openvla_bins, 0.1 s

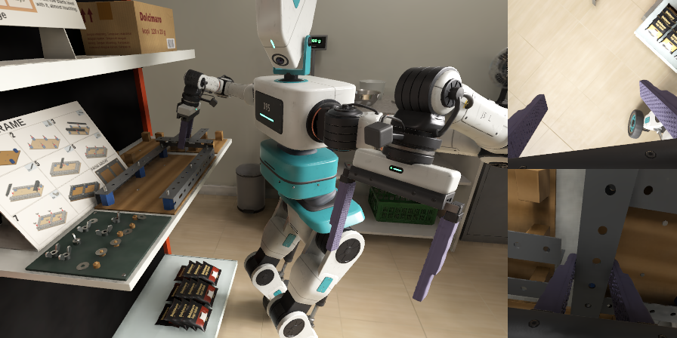R -283 -103 1177, -26 87 43, -14 40 -90, 42. L 181 145 445, -18 96 23, -67 -29 68, 128. Base. Camera 435, -1 -92 -40

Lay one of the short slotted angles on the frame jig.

128 131 128 128 128 128 64 128 128 128 128 128 128 255 128 128 128
